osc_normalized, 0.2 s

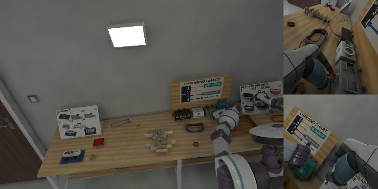R 814 -346 1073, 56 18 -81, 74 32 59, 8, tips 21 38 153, 24 78 155, 9 54 92. L 969 -65 851, 73 12 -67, 36 -90 23, 0, tips 15 -44 152, 26 -70 155, 9 -55 82. Base. Camera -443 583 2186, 82 2 -57, -6 -99 -12

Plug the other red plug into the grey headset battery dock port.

[0.000, 0.000, 0.000, 0.000, 0.000, 0.000, 0.87, 0.000, 0.000, 0.000, 0.000, 0.000, 0.000, 0.000, 0.000, 0.000, -0.032, 0.000, 0.050, 0.000, 0.000, 0.000, 0.87, -0.001, 0.061, 0.010, -0.013, -0.076, 0.010, 0.000, 0.008, 0.035, 0.000, 0.000, 0.000]
